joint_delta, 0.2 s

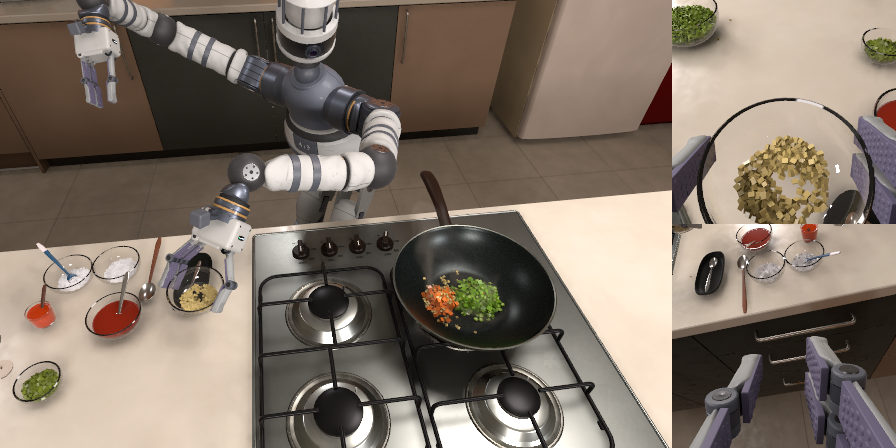R joints 155 56 82 81 125 77 -2, 498 -237 228, 49 54 -68, 61 -78 -18, 30. L joints 126 36 92 69 61 65 46, 697 274 102, 79 12 -61, 15 -99 0, 94. Torso joints 385. Camera 935 766 729, -58 -44 -69, -61 79 0

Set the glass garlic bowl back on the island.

L476496491446491460484493
